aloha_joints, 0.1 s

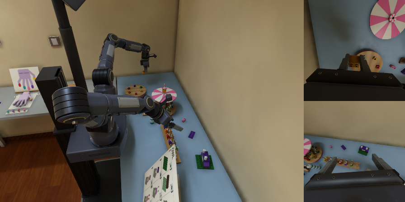R joints 102 19 109 138 94 -22 53, 413 -215 338, 68 18 -71, 25 -97 0, 110. L joints 75 52 47 65 125 -67 -25, 390 639 152, 0 0 -100, 2 -100 0, 31. Torso joints 576. Base. Camera 196 -868 987, 13 78 -61, 99 -17 -1
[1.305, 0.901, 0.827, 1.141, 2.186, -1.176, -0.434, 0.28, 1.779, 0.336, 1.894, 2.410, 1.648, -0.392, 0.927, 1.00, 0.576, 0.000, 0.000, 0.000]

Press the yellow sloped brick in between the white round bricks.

[1.306, 0.895, 0.828, 1.151, 2.186, -1.173, -0.428, 0.00, 1.785, 0.344, 1.894, 2.411, 1.649, -0.393, 0.918, 1.00, 0.576, -0.001, -0.010, 0.000]
